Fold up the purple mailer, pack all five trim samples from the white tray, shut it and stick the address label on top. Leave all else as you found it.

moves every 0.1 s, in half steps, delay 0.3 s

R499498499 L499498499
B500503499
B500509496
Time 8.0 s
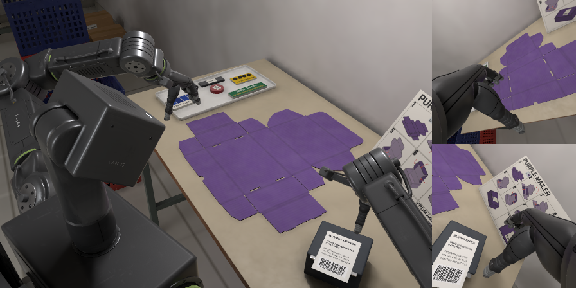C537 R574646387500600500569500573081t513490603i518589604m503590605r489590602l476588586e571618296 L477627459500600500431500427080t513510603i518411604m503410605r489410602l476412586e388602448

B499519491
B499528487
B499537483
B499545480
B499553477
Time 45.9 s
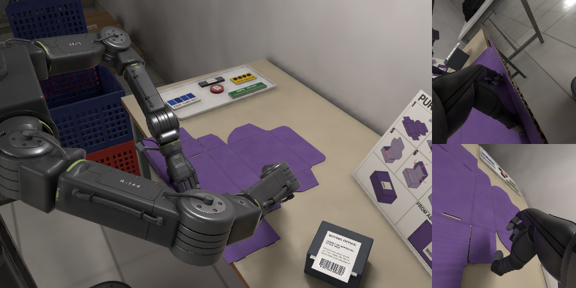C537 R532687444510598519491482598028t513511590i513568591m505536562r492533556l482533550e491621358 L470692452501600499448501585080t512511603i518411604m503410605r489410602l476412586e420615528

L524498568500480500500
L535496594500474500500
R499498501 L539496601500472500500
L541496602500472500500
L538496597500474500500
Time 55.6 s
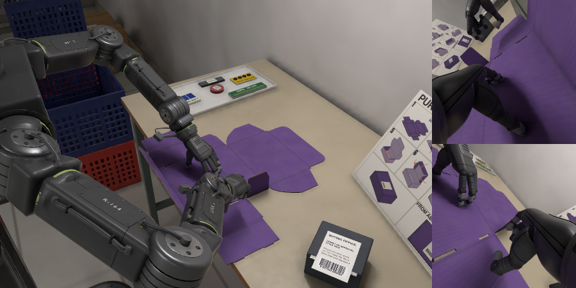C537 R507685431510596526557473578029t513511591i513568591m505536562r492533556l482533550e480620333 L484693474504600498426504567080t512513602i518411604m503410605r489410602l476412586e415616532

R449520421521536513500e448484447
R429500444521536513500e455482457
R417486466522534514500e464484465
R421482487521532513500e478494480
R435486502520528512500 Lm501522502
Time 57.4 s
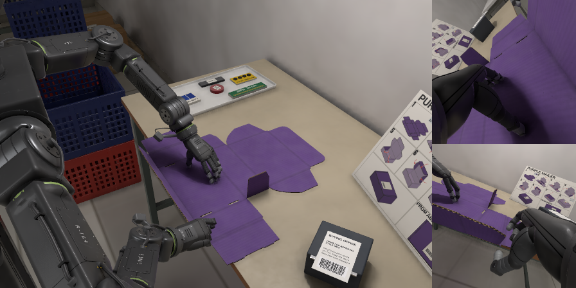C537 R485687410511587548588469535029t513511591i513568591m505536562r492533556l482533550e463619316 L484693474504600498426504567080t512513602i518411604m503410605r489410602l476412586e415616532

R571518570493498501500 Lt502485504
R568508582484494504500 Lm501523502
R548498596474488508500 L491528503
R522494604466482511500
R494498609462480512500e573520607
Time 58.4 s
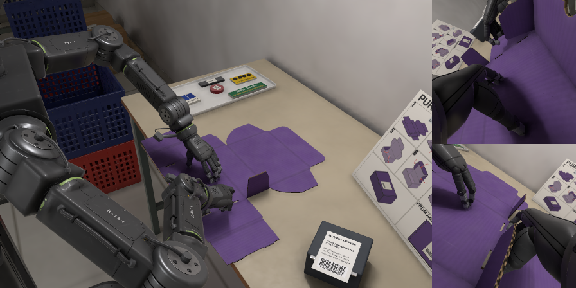C537 R494691441496598522584491554029t512511591i513568591m505536562r492533556l482533550e482632346 L485693474504600497426505567080t513513602i518411604m503411605r489410602l476412586e414616532

Lt501483504
hold
hold
R521460505t501500499 Lm501521502
R542420506e521452493
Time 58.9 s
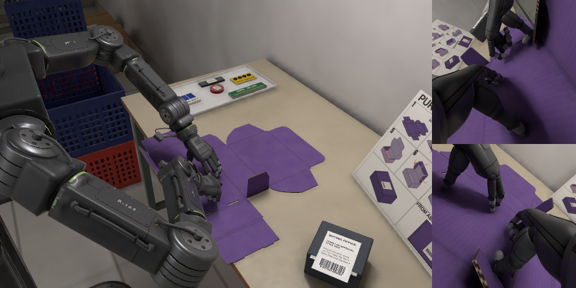C537 R488694447490599514582500557029t513511591i513568591m505536562r492533556l482533550e485635354 L484693474504600497426505567080t512513603i518411604m503411605r489410602l476412586e415616532

R558390502e526434489
R562392490501500499500t500499500e519432476
R557428456504498493500
R549474419507496485500
R534518392509494478500
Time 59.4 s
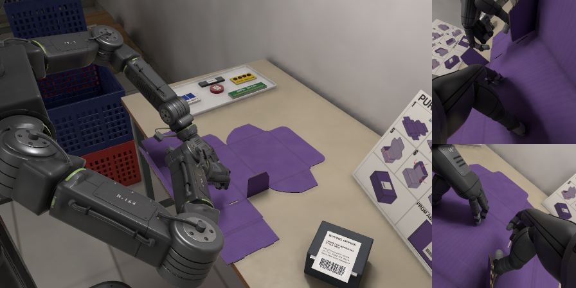C537 R496678447491599514582500557028t514512590i513568591m505536562r492533556l482533550e488626352 L484693474504600497426504567080t513512603i518411604m503410605r489410602l476412586e415616532

R517544380510494473500 Lm500521502
R502558378512492472500
R492562380513492471500
R488562378512492472500
R488558381509492475500
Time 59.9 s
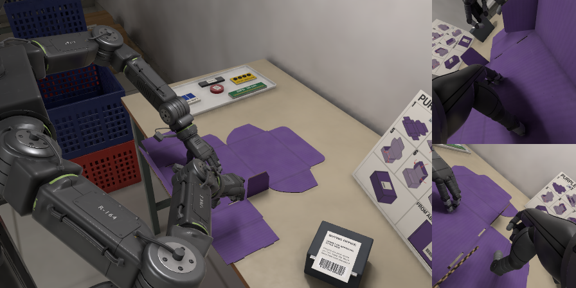C537 R504680426506598521579482559029t513511590i513568591m505536562r492533556l482533550e477621330 L484693474504600497426504567080t512512603i518411604m503410605r489410602l476412586e415616532

R493552398507494479500
R497546422504494485500 Lt502484504
R498532455503496492500
R500516480501498496500 Lm501520502
hold
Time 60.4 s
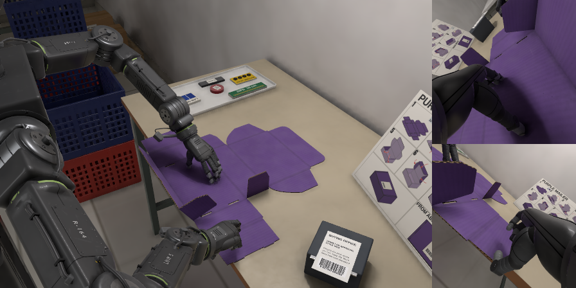C537 R503692402522593529571464561029t513511590i513568591m505536562r492533556l482533550e464615316 L484693474504600498426504567080t512512603i518411604m503410605r489410602l476412586e415616532

hold
Lm501520502
R501502504
R501520504
R507538507
R527536516 Lm502520502
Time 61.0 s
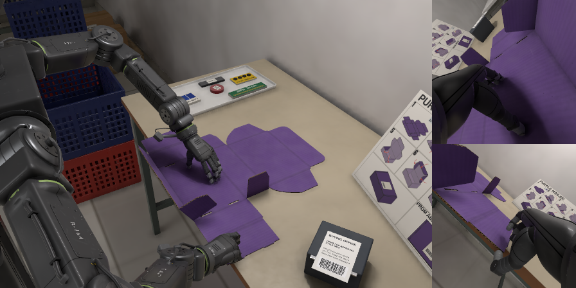C537 R502694399523592530569462561029t513511590i513568591m505536562r492533556l482533550e463615315 L484693474504600498426504567080t512512603i518411604m503410605r489410602l476412586e415616532

R543516528e522524523
R541490525
R524466516
R507436516499494504500 Lm501520502
R497408520498484507500
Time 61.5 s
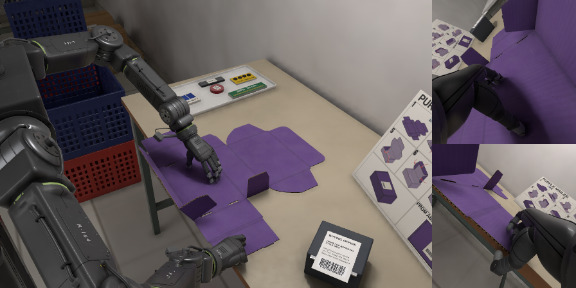C537 R508698403523592530569462561029t513511590i513568591m505536562r492533556l482533550e466620319 L484693474504600498426504567080t513512603i518411604m504410605r489410602l476412586e415616532

R488394534498476510500
R480392545498470513500t499501500
R471398559498468516500
R465406570498466516500
R455420583498464516500
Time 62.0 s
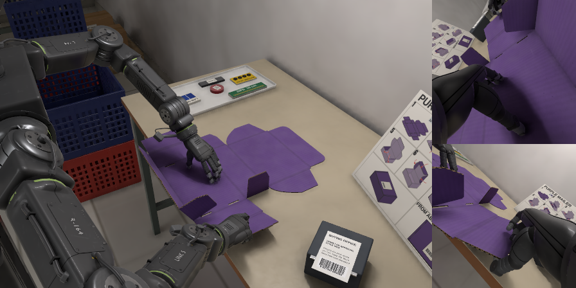C537 R507680407515594531564467569030t514510591i513568591m505536562r492533556l482533550e465611316 L484693474504600498426504567080t512512603i518411604m503410605r489410602l476412586e415616532

R448432590498464516500t500501499
R443446594497468514500e553502549
R445458592500472511500e556500555 Lm501519502
R461474569t504502499m500500502e542500543
R480490536501492504500e521504524
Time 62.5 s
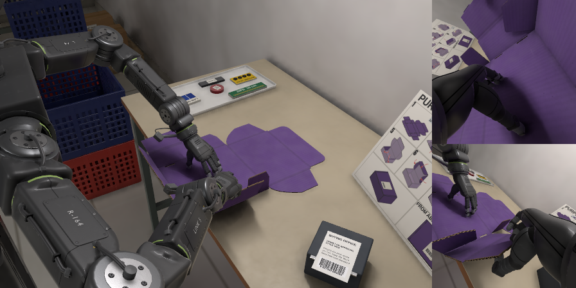C537 R497663424497595531548474584029t510510591i513568591m505537561r492533556l482533550e472609321 L484693474504600498426504567080t512512603i518411604m503411605r489410602l476412586e415616532

Rt507502498
Rm500499502
Rt508502498
Rt509502498 Lt502483504
hold
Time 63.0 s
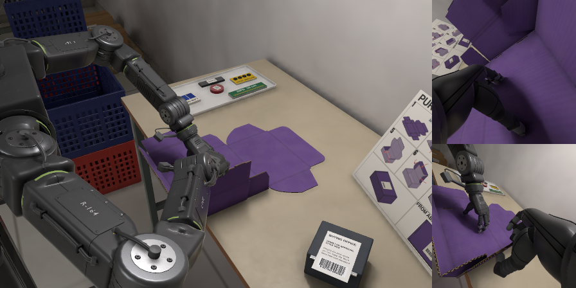C537 R492660432492595530541475588029t509511591i513568591m505537562r492533556l482533550e477609326 L484693474504600498426504567080t513512603i518411604m503411605r489410602l476412586e415616532

Rt509502497 Lm501519503
Rt510502497
R500498503m500499502
R496472501t510501497
R490440498t510501497 L491526503m501519502
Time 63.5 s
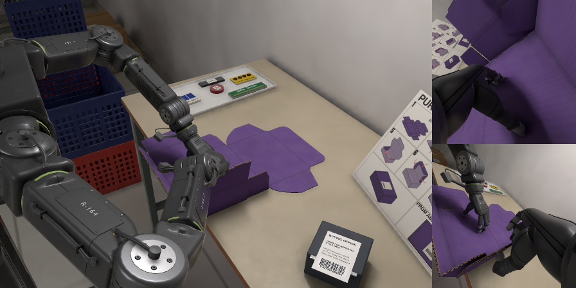C537 R492660432492595530541475588028t510511591i513568591m505537562r492533556l482533550e477609326 L484693474504600498426504567080t513512603i518411604m503410605r489410602l476412586e415616532

R489440497t506499498 L491500503
Rt501498499m500501499 L491466503
R497486500t495497500 L493458501t501486503
Rt493497501m500501499 Lt500499500m500499500
Rt493498501 L496484499t499511498m499486499
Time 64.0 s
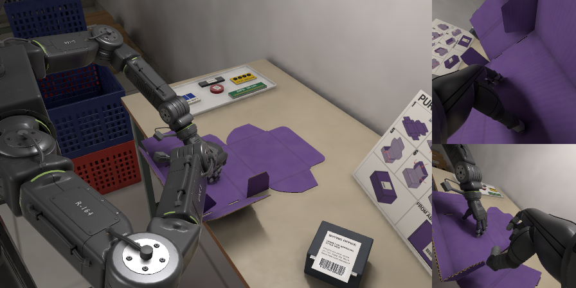C537 R491652432492595530542476587026t521514589i513568591m505536564r492533556l482533550e475606324 L484692475502600498426503567072t514501606i518411604m504423607r489410602l476412586e414615532

L496494499t499513497m499484498
Lt499511497m499488498
hold
hold
hold
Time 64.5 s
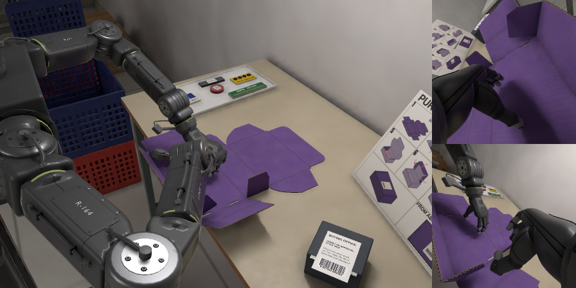C537 R490651432492595531542476587029t513511591i513568591m505537563r492533556l482533550e475606324 L483688475501600498426502567080t513508604i518411604m503413606r489410602l476412586e413612533

R496500499 L499500501
hold
hold
hold
R501514499500514503500 L497506500
R509528497501530504500 L497512500
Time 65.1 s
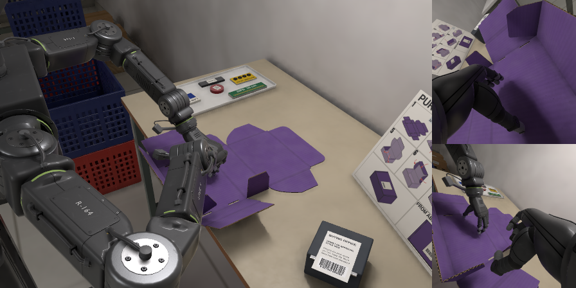C537 R490651432492595531542476587029t513511591i513568591m505537563r492533556l482533550e475606324 L484688475501600498426502567080t513511603i518411604m503411605r489410602l476412586e414612533

R513538496503540506500 L497518500501502499500
R516540496503544506500 L497518500
R517540495503544506500 L496514501
R517540495503544506500
R516540496503544506500
